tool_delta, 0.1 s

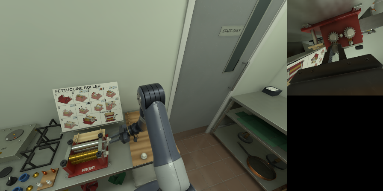R -212 639 378, -91 34 -24, 26 1 -97, 20. Base. Camera 749, 0 59 81, 100 0 0

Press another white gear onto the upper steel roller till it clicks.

R498500505500500500490 B500500500
